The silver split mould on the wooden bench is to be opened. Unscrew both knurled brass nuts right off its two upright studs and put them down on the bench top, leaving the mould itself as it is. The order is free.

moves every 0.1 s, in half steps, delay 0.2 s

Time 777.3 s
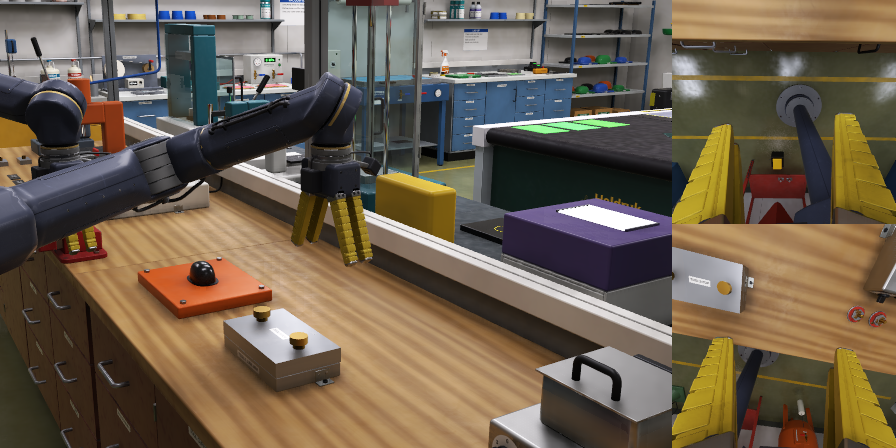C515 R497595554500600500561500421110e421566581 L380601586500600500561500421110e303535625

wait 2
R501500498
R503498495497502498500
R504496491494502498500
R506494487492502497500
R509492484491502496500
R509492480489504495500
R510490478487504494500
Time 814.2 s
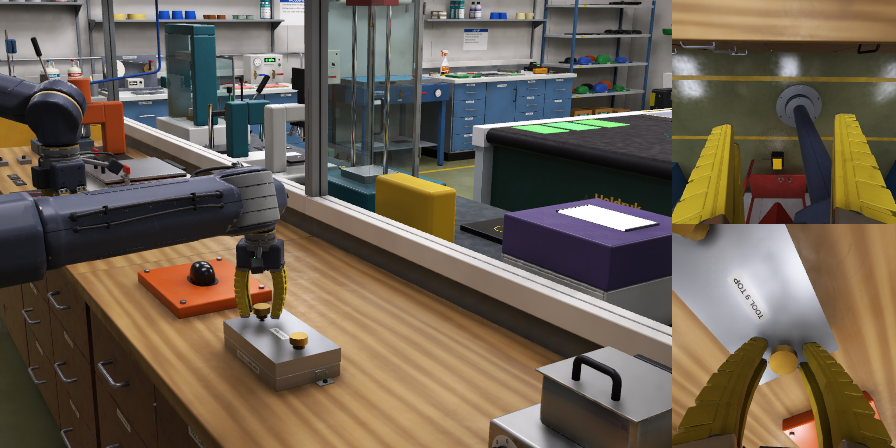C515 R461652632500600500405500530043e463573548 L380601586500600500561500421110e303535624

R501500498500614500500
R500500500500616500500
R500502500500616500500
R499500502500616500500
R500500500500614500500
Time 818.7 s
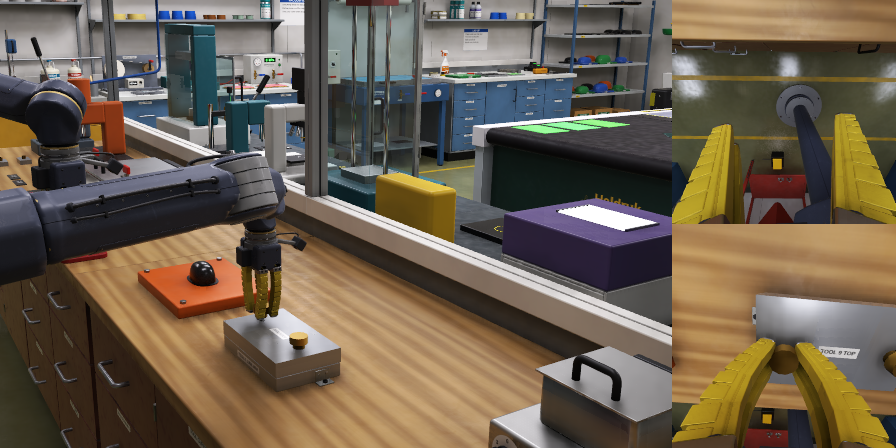C515 R461651632500600500558500419022e462567549 L380601586500600500561500421110e303535624

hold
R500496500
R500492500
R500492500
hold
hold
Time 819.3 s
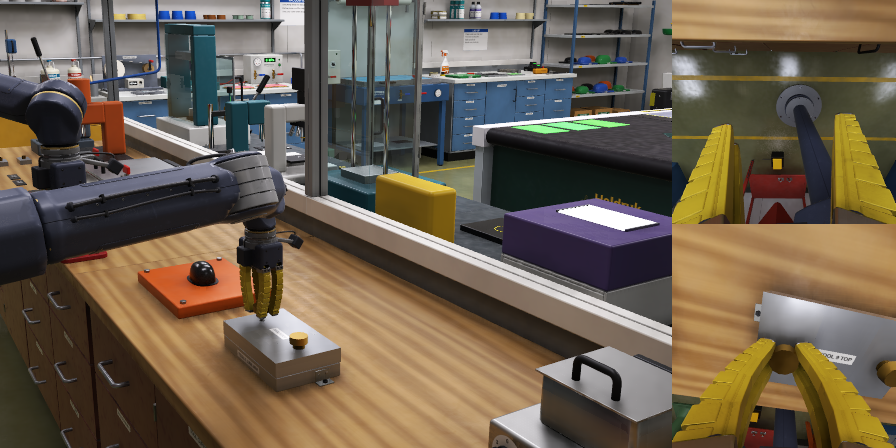C515 R461650632500600500560500420022e462567549 L380601586500600500561500421110e303535624

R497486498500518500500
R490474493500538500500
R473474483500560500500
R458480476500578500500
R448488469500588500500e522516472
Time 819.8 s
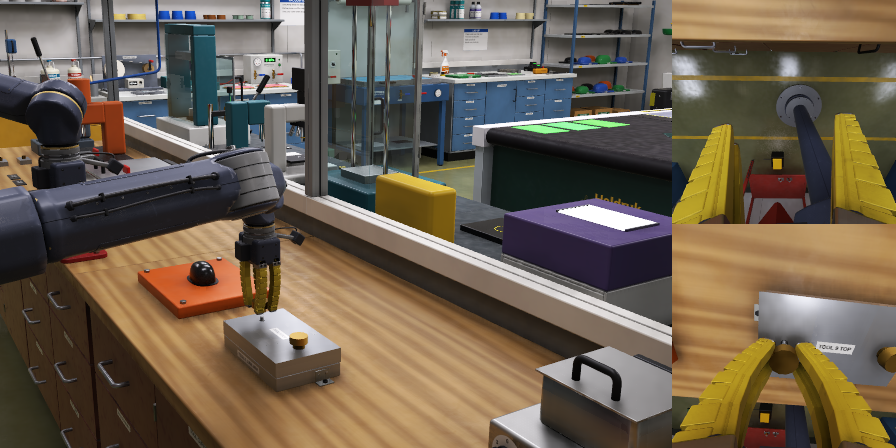C515 R459647631500600500543500410025e463564547 L380601586500600500561500421110e303535624

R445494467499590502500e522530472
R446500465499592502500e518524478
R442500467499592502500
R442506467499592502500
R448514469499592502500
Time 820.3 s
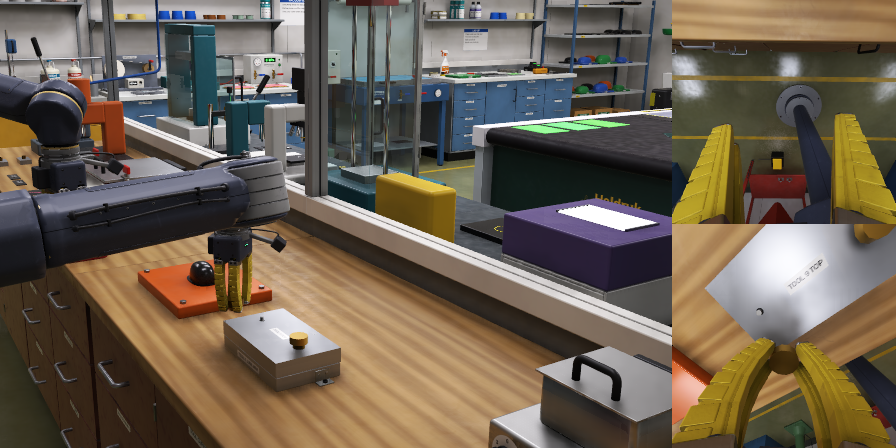C515 R445645622500600500463500407025e468568540 L380602586500600500561500421110e303535625

R456526472500594500500
R462540478500600500500
R470556484499602502500
R482570490499596502500
R493574495500584500500
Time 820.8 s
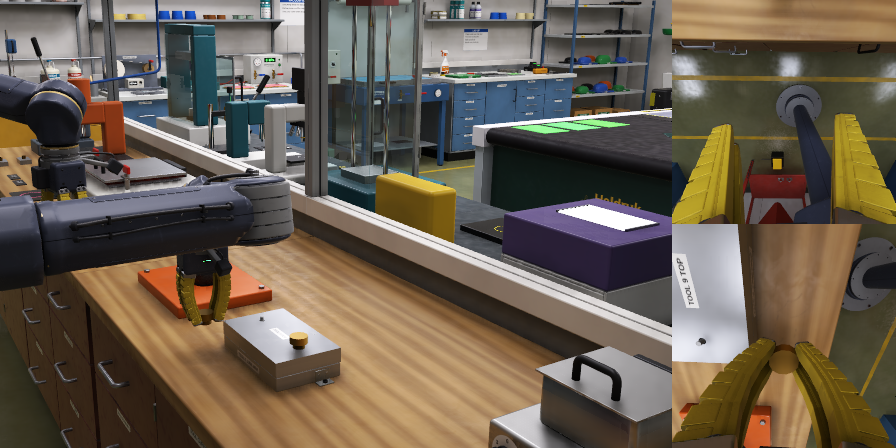C515 R433651615500600500404500471022e469578538 L380601586500600500561500421110e303535625

R498562499500562500500
R500544500500544500500
R500528500501530498500
R501520498501518498500
R500510500502508501500
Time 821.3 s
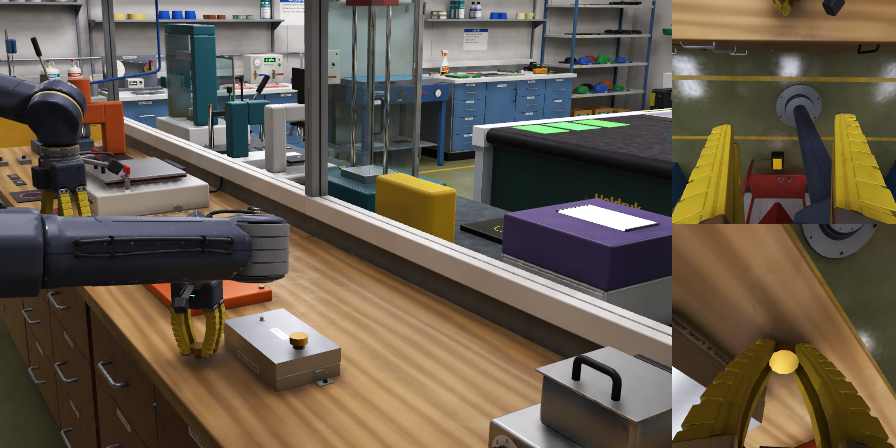C515 R431667614500600500405500532022e468590538 L380601586500600500561500421110e303535624

hold
R501506498500500500500
hold
hold
R501506498498500499530
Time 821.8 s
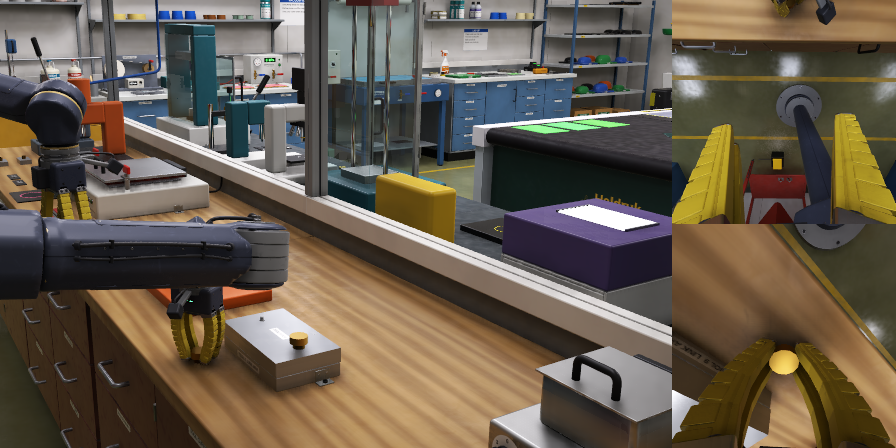C515 R431668614500600501407500538022e468591538 L380601586500600500561500421110e303535624

hold
hold
hold
hold
hold
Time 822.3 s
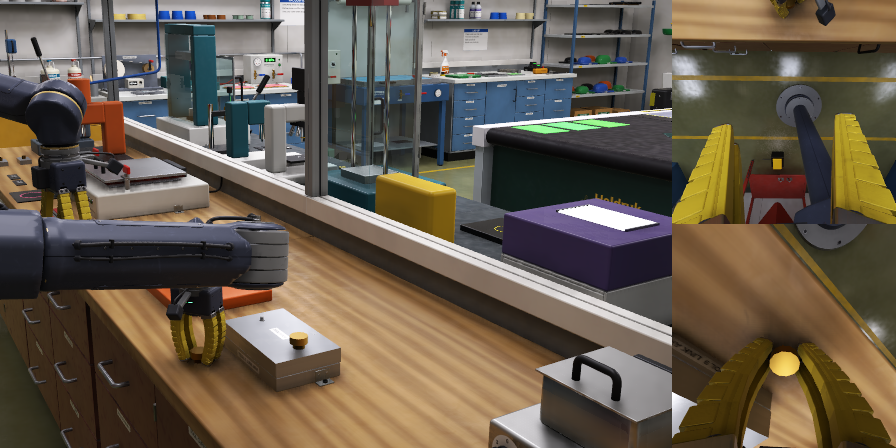C515 R431669614501600500407500538043e468591538 L380602586500600500561500421110e303535624

hold
hold
R499486502500516500500
R500468500500534500500
R500448500502556501500
R501434498500576500500
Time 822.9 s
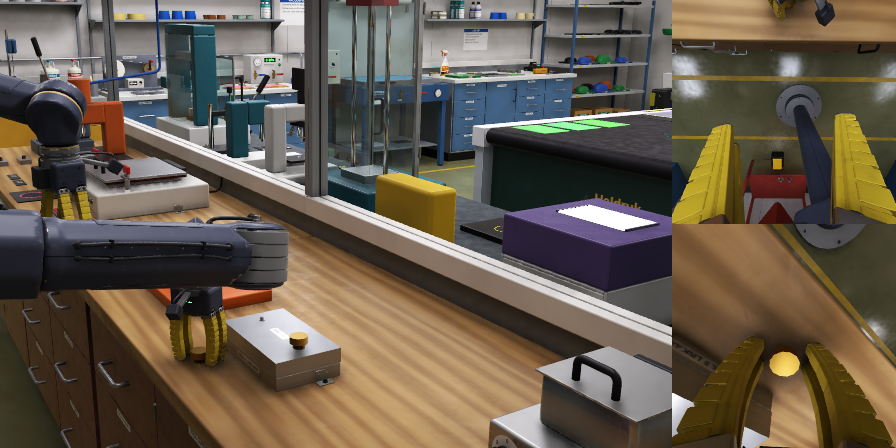C515 R431667614501600500411500545051e468590538 L380602586500600500561500421110e303535624

R506424499499592502500
R512422496499600502500
R527430489500606500500
R542442485498608499500
R558460480497606500500
